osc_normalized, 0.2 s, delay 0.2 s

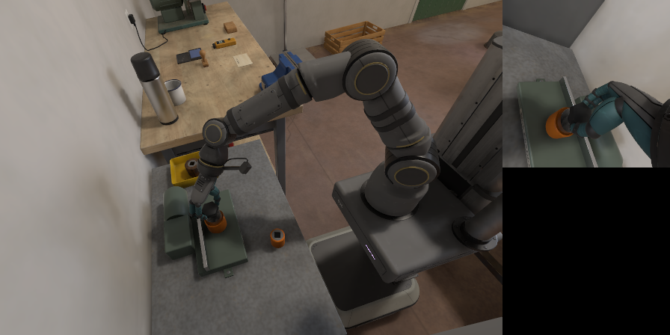R 552 -84 127, 0 0 -100, 84 54 0, 34, tips 13 14 104, 18 61 105, 3 61 106. Base. Camera 474 278 672, -9 -64 -76, -96 27 -11

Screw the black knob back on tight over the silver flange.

[0.000, 0.000, 0.000, 0.001, -0.008, -0.494, 0.51, 0.000, 0.000, 0.000, 0.000, 0.000, 0.000, 0.000, 0.000, 0.000, 0.000, 0.000, 0.000]
